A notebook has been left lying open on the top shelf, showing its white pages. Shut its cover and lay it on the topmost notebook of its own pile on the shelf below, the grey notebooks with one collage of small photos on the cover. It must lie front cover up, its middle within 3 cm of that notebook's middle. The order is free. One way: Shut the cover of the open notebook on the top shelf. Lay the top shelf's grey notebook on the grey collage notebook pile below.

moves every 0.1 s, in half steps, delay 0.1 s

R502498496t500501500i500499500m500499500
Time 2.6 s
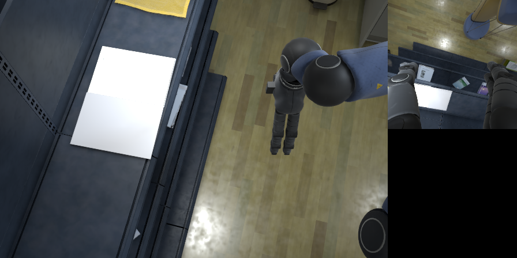C568 R551757368501600500497500400152t500408677i515590678m485590678e662680372

R486504497502500500500t500509500i500491500m500491500
R462512495506498500500t500512500i500488500m500488500
R434524496510496501500t500511499i500489499m500489499
R412532494512494501500t500508499i500490499m500490499
R402538495514494501500t500507500i500489500m500489500
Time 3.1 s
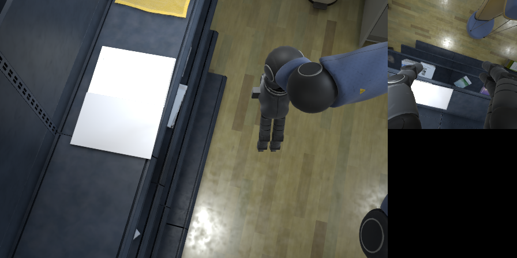C568 R541761368501600505499505400133t500421677i515577678m485577678e654678373

R402538495514494501500t500506500i500488500m500488500
R404538496512494501500t500506500i500488500m500488500
R406538496512494503500t500507500i500488500m500488500
R408540498512494505500t500508500i500488500m500488500
R408540498512494505500t500508500i500488500m500488500
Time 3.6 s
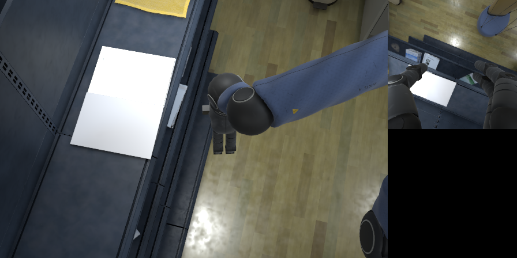C568 R514773368501599517504517401105t500431677i515559678m485559678e626673371

R406540498510494505500t500509500i500488500m500488500e401510505
R406540498510494505500t500509500i500488500m500488500e399520511
R406542498510494505500t500510500i500488500m500488500e398536531
R406544498508494507500t500510500i500488500m500488500e402542534
R408544500506494506500t500510500i500488500m500488500e409536518
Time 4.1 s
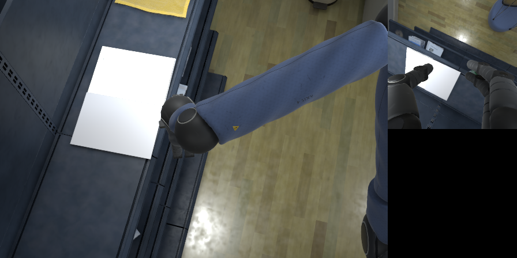C568 R488784368498597525509526404073t500445677i515541678m485541678e598676371

R410544500505494508500t500512500i500488500m500488500e410542520
R410542498505494508500t500512500i500488500m500488500e414550526
R410544500503494510500t500512500i500495500m500495500e421546517
R410548500501494510500t500512500i500495500m500495500e427546515
R412548500499494512500t500512500i500496500m500496500e430562533
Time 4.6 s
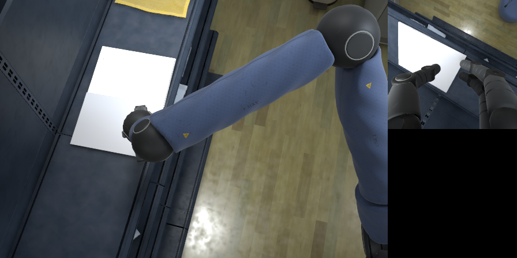C568 R462798369492595529512530405041t500463677i515526678m485526678e574686374

R412550500495494516500t500505500i500499500m500499500e441568542
R414552502493494518500t500506498i500493498m500493498e451568543
R422548503491494517500t500504500i500499500m500499500e460580557
R432544501487496519500t500506498i500496499m500496499e474580564
R448536503487496519500t500513496i500492497m500492497e490564555
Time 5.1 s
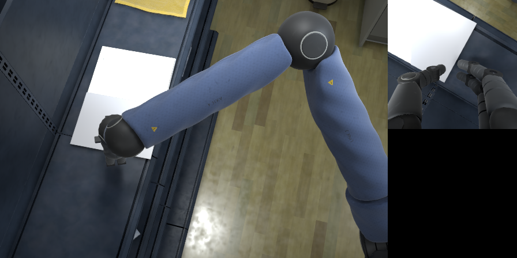C568 R439812370479595522513525404024t500474676i515521677m485521677e559702383

R464524502489496517500t500501500i500499500m500499500
R482514499491498511500t500505499i500497499m500497499
R494502496t500495503i500506502m500506502
hold
hold
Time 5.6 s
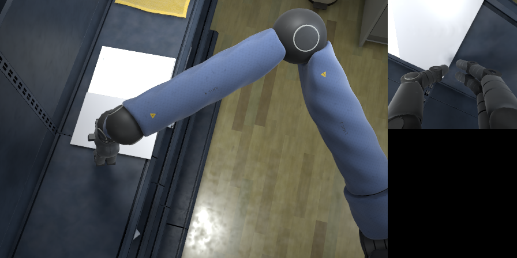C568 R431818370470594515512519403017t500479675i515519677m485519677e558711391

hold
hold
hold
R506494496
hold
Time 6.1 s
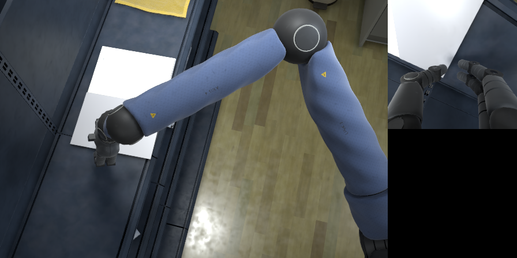C568 R431818370470594515512519403023t500477677i515522678m485522678e558712392

hold
hold
R502518498
R502540498
R502542500
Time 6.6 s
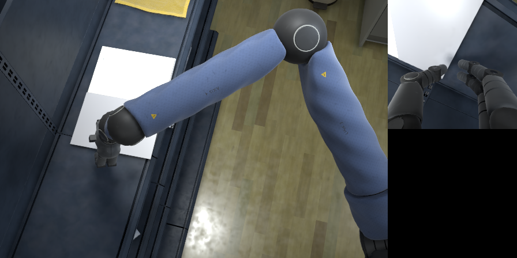C568 R432820370470594515512519403023t500477677i515522678m485522678e558712392

R502528500
R504516498
R504510496
R504506496
R504504496
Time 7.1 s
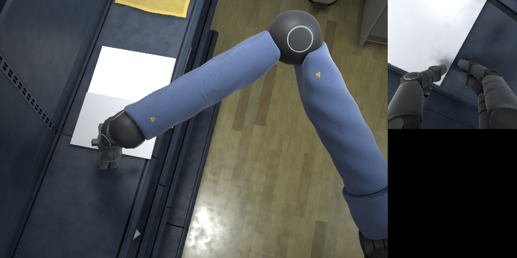C568 R431827371470594515512519403023t500477677i515522678m485522678e556715393

hold
hold
R502498498
hold
hold
R504492504
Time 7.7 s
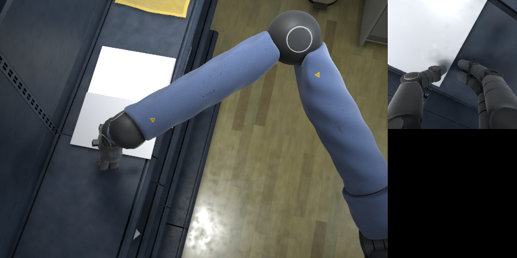C568 R431828371470594515512519403023t500477677i515522678m485522678e556716394

R505488512
R507488516
R507490516
R505490514
R505490514
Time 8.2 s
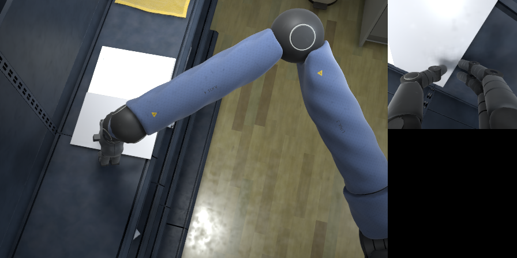C568 R432827374470594515512519403023t500477677i515522678m485522678e558716395

R505490512
R505488512
R505482510498502500500
R507474511494502500500
R507458513488504501500i500498500
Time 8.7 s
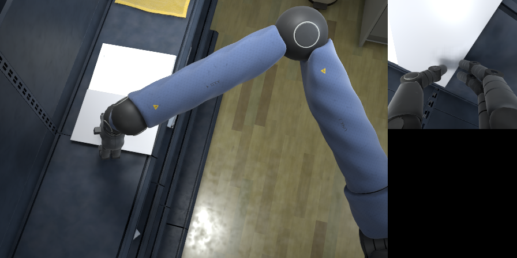C568 R433825378470594514512518402024t500477677i515524678m485522678e561716396

R509440521480506501500
R510424533474508500500e532520530
R513420541470508500500
R513430543472508500500i500498499
R511446539478506501500i500498499
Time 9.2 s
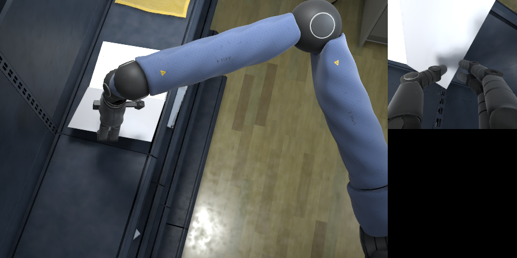C568 R435809385470595497506499400024t500476677i515523678m485522678e570718403

R510454535482506501500
R510456535482506499500
R511460539482506501500
R513462543482504501500
R517464545482504501500i500500501
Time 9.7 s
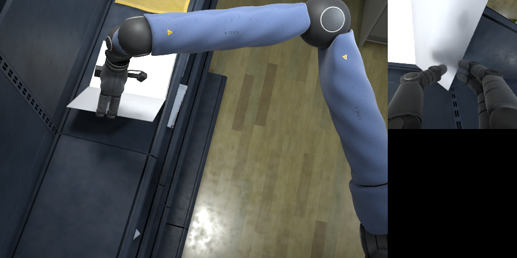C568 R437797396469593480500479402023t500476677i515522678m485522678e576721408

R515466545482506503500
R515472545482506503500
R515476547482506501500
R515478547482506501500i500500499
R515480551480506503500
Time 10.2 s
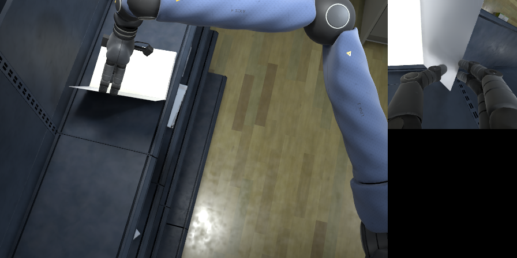C568 R440789409466588466496462408023t500476677i515522679m485522678e580725412

R521486572474508504500
R528492592468510506500
R529500602464510506500
R528504598464510506500
R523504580466510506500e459546507
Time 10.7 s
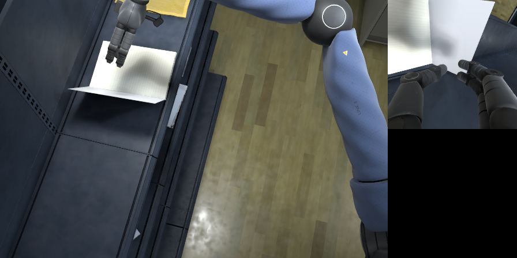C568 R445787431460574447491439421023t500476677i515522678m485522678e580732416

R518502561465508508500
R515504549465504508500
R515512539470502506500
R516526523486506505500e481550513
R518540507502510506500e526566536
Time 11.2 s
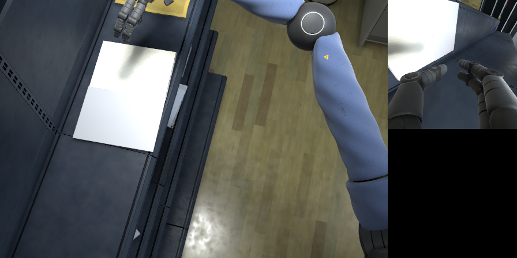C568 R449789448453552429491417445023t500476677i515522678m485522678e574743418

R522544499510514507500
R534542496510514505500
R540536495510512505500e595574542
R537534490510512507500e590568532
R539534487510512507500
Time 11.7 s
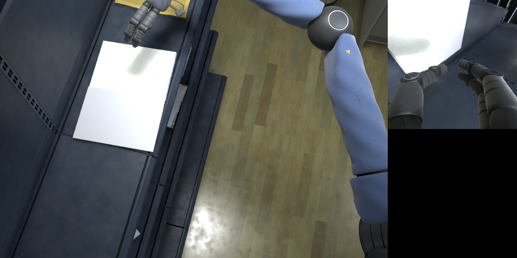C568 R456800450443553438489420442023t500476677i515522678m485522678e596763431

R549540485510514505500
R547532487508512505500
R527514492
R508502495
hold
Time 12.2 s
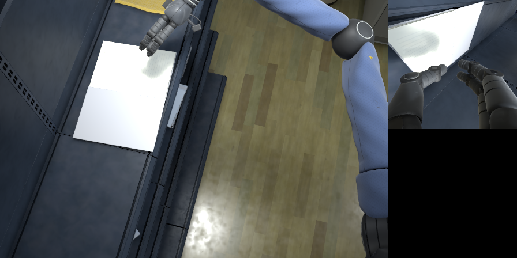C568 R465809448435555448486423437023t500476677i515522678m485522678e615785436

R502496496
R499490488502498500500
R488480471508494499500
R473472448514490495500
R461468425518488493500
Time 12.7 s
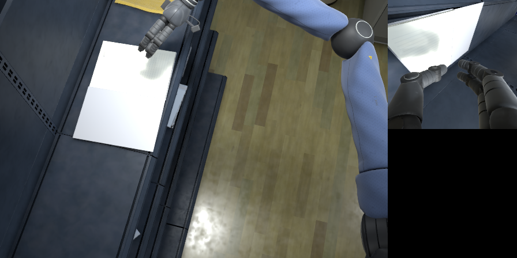C568 R464808446436556447487425435023t500476677i515522678m485522678e614783436

R456470411522486493500
R456476407527484492500
R458486407529484492500e443430480
R460494407529486492500
R462502409531486492500
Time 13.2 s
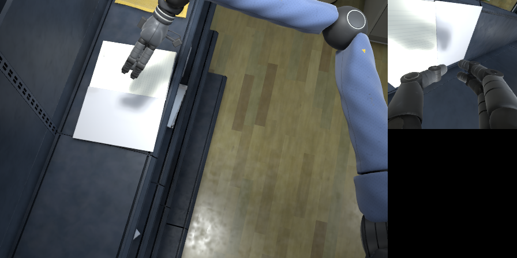C568 R453803427446570453492440421023t500476677i515522678m485522678e602764432

R466506412532486494500
R468512414532486494500
R472516416533488492500e442448468
R475520420532488494500
R477522424532488494500
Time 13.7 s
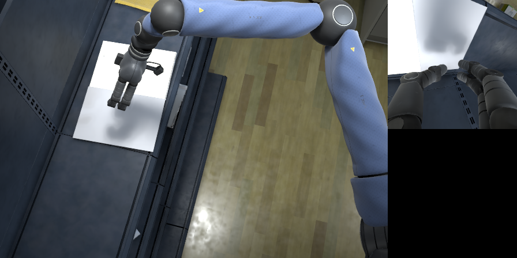C568 R442806402458586471500469405023t500476677i515522678m485522678e588747425

R481522429532490494500
R481520431532490496500
R484522437532488498500
R486520443534488498500e445462458
R488518447534490498500e443464454
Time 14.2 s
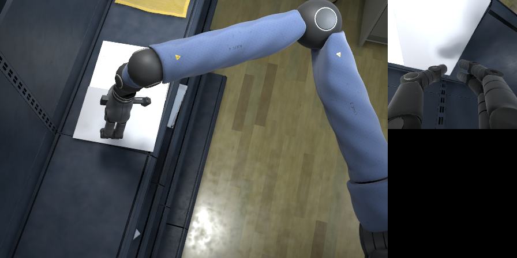C568 R436813384464593495510498401023t500476677i515522678m485522678e574732414

R489514451534490498500e445462452
R492520463528492500500
R499534482
R504542498
R504534504500500500500
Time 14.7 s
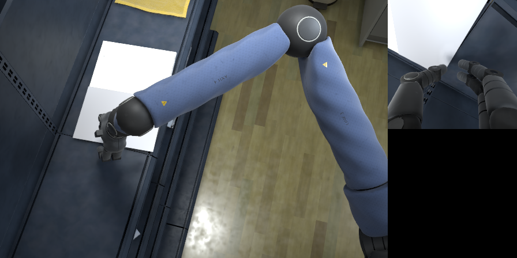C568 R433820375464592516518524404023t500476677i515522678m485522678e562724404

R502522500
R502514494
R503508492
R502504494
R502502498
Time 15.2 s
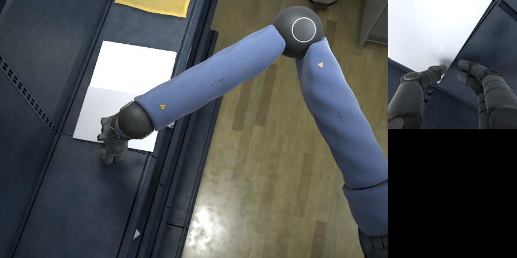C568 R433827375464592516518524404023t500476677i515522678m485522678e561727404

hold
R504498498
hold
Ri500501501
hold
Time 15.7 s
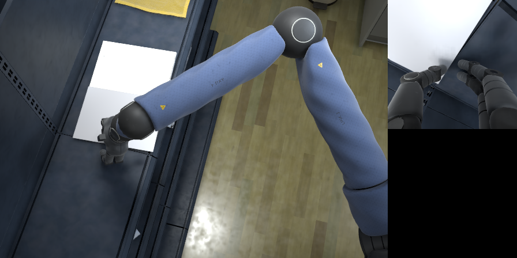C568 R433828375464592516518523404023t500476677i515522678m485522678e561727404

hold
R502496496
hold
Ri500502501
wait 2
R502500496
R502502496i500502501
R502502496i500503501
R502502498
Ri500504501
Ri500505501
hold
R504496506i500505502
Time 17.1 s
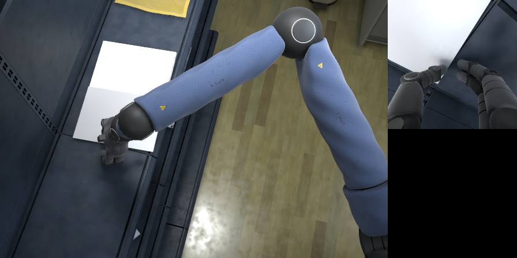C568 R433828375465592516518523404022t500476677i515521677m485522678e561727404

R505490514i500506502
R507488518
R507490518i500502500
R507490516i500498499
R507490515i500496499e505516512
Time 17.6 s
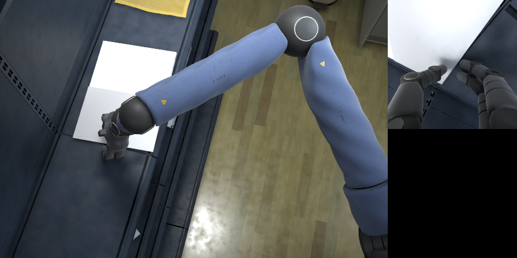C568 R434827379464592516518523404025t500476677i515526679m485522678e563727406

R505490512e505516510
R505492512
R505486510500502500500i500497500
R505480508496502500500
R507470513492504499500i500497499
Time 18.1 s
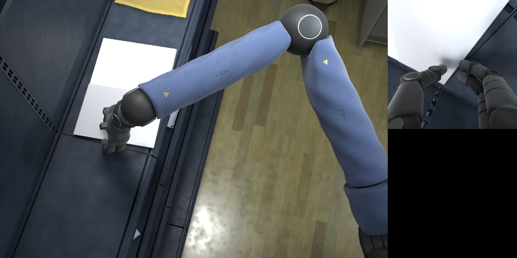C568 R434825383465592516517523404024t500476677i515524678m485522678e565729407

R507458518486506499500
R508446525480508499500
R510438531476508498500
R511430541474508500500
R513426549472510500500
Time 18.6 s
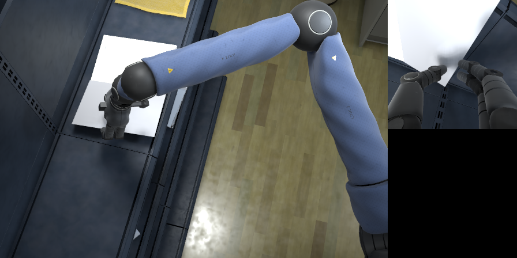C568 R436814389466594504512508401023t500476677i515522678m485522678e572729411

R516428555470512500500
R516434561470512500500i500499500e519502509
R516444563472510500500e516500507
R516454557476510500500
R512474533486506501500
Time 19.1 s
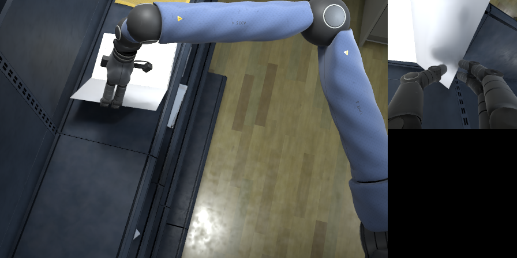C568 R439797405465592481502480402023t500476677i515523678m485522678e579730415

R505490508
hold
hold
R509488517492504501500e500498500
R515478541480508501500e508500503
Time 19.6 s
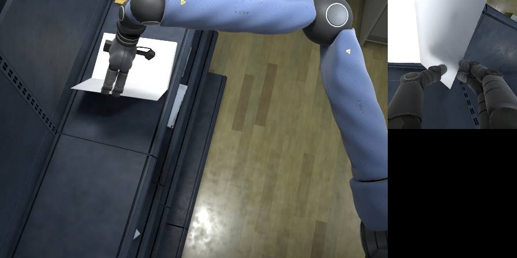C568 R440794409464590476500474403023t500476677i515523678m485522678e581731416

R520472563472510502500e506512506
R521472576468512504500
R522478586466512506500
R522486592466514506500
R524496594468514506500
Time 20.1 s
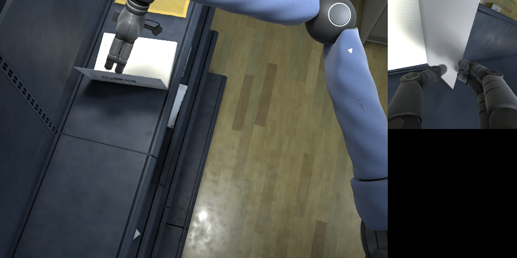C568 R444788426459580457492450414023t500476677i515523678m485522678e584734418

R522504590467514508500
R521504580465512508500
R519504569463510508500i500500499
R514508553465506508500i500501500
R513518541469504508500e454548501
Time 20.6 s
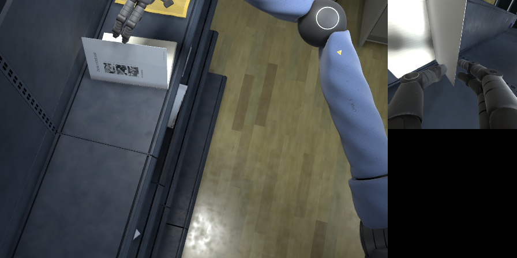C568 R449788449449561439487424436023t500476677i515521678m485522678e581743421

R516534523487506509500
R523552510503510510500
R538552503511512509500
R546546497514512507500
R547542491514510507500
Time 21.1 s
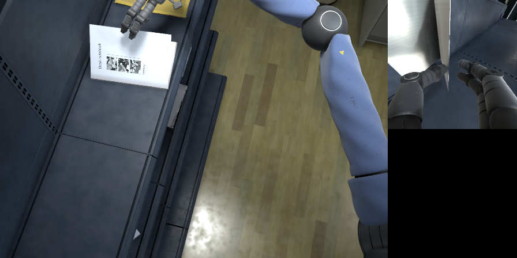C568 R453799457440551438489418443023t500476677i515522678m485522678e591761430

R549542487512508507500
R549538487510508507500
R533522490
R514506495
R502496494
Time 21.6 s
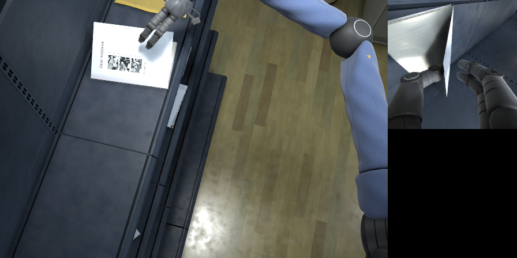C568 R464809455433553448489423437023t500476677i515522678m485522678e614783436

hold
Rt500504500i500496500m500497500
R506494496t500505500m500496500
Rt500505500i500496500m500496500
Rt500505500i500496500m500496500
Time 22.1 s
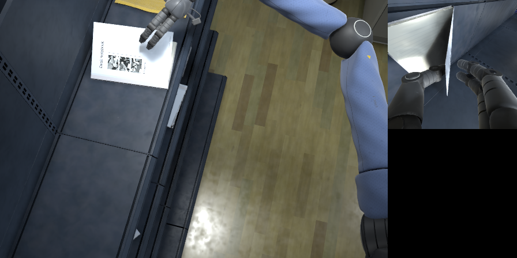C568 R465809455433553448489423437018t500479677i515520678m485520678e614783436

Rt500505500i500496500m500496500
Rt500505500i500496500m500496500
Rt500506500i500495500m500496500
Rt500505500i500495500m500496500
Rt500506500i500495500m500496500
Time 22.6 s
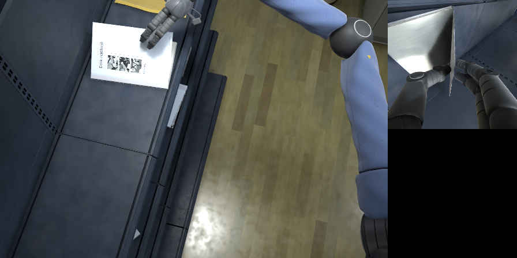C568 R465809455433553447489423437005t500486677i515514678m485514678e614783436

Rt500504500i500495500m500496500
Rt500501500i500499500m500495500
R511496489500502500500t500505497i500496498m500497498
R523496480500504500500t500515492i500490495m500491495
R540496469498506502500t500523487i500484492m500485492
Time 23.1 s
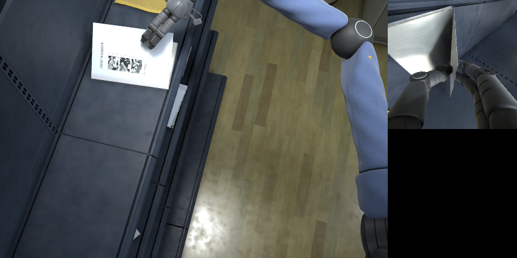C568 R466809454433553448488423437000t500490677i515510678m485511678e615784436

R555500460496508502500t500524487i500483492m500483492
R563502454494508502500t500523488
R563502450494508502500t500522488m500484493e553590491
R562504448494508500500i500483492e555574490
R557504452496508500500e559556488
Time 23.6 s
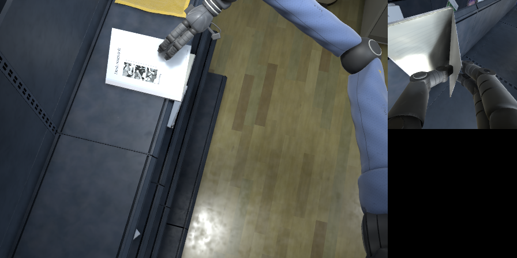C568 R480810443428550452484421441000t500492676i515509677m485510677e628808436

R547504461496506502500e555536490
R534502470496502502500e541518493
R519502483e520508495
Re504496500
hold
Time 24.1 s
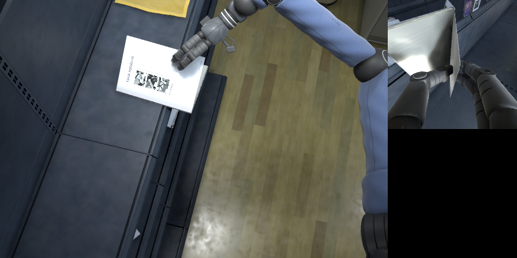C568 R489811436425548454482419444000t500492676i515509677m485510677e641818433

R502496496
hold
R504496496
hold
Rt500511495i500491496m500492497
Rt500501500i500499500m500499500
R502496496t500499500i500501500m500501500
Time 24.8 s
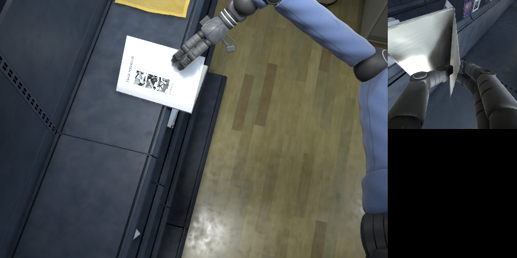C568 R489811436426548454482419444000t500492676i515510677m485510677e641818433

Rt500497500i500502500m500503500
Rt500497499i500503499m500504499
Rt500490500i500508500m500509500
Rt500482500i500516500m500516501
Rt500480500i500518500m500518501
Rt500486500i500514500m500512500
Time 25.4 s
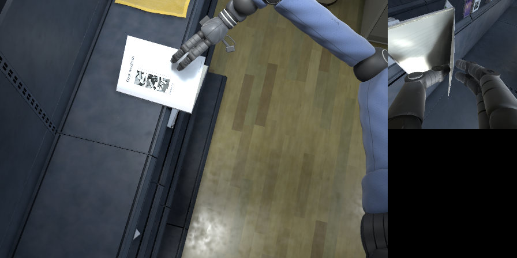C568 R489811436426549454482419444016t500480676i515519678m485520677e641818433

Rm500506500
hold
hold
R508498497496500500500
R520498499490498501500e518504495
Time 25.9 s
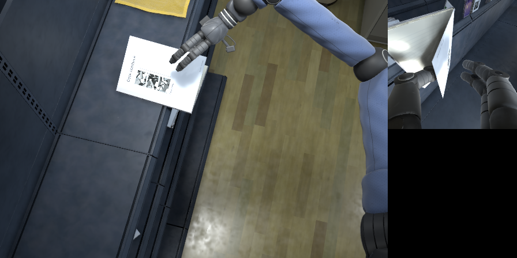C568 R489811436426549454482419444043t500466676i515532678m485532678e641818433

R538498501486498503500e530508494
R554496500486498503500e539516491
R564494496486498503500e547516489
R569496495486498503500e547520487
R570508497484498505500e547540479
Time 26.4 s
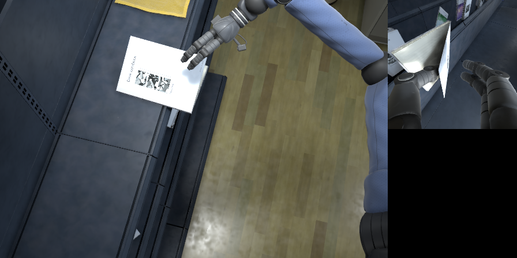C568 R499811437425542448484413453043t500466676i515533678m485532678e650822431

R572528497475498508500e564554468
R569546493469498512500e575560461
R559554488467498512500e563570456
R539560483467496512500e539578457
R515564479465496512500e517578463
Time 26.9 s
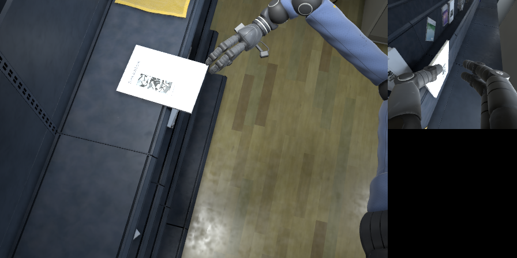C568 R517820435423522440492404475043t500466676i515533678m485532678e667837422

R497560482469494510500e498562474
R485550489476494506500
R482532493484496503500
R490512495494498502500
hold
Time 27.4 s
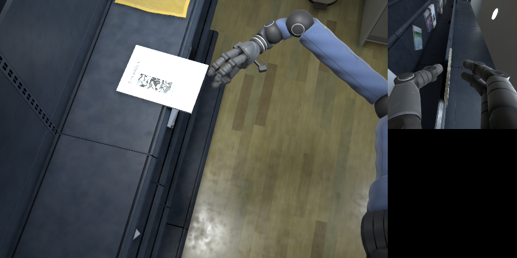C568 R516834432425501434500400500043t500466676i515533678m485532678e667854415

hold
hold
hold
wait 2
R500496498
hold
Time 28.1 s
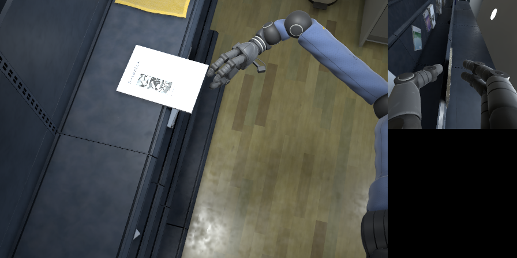C568 R516834432425500434500400500043t500466676i515533678m485532678e666854415

R500496496
hold
R496498496t500504500i500497500m500496500
R472502494t500505500i500496500
R447504490i500496500m500496500
R431502485t500504500i500496500m500496500
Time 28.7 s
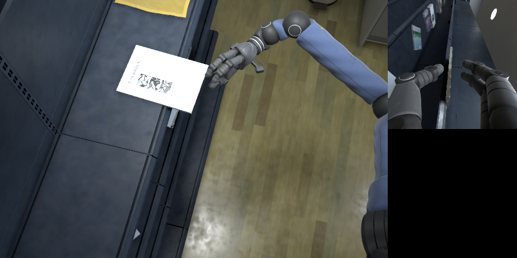C568 R513834431425500434500400500038t500469676i515531678m485529678e664854416

R427500485500500500500t500504500i500496500m500496500
R439498488t500504500i500496500m500496500
R455496491t500504500i500496500m500496500
R478494493t500504500i500496500m500496500
R496494496t500504500i500496500m500496500
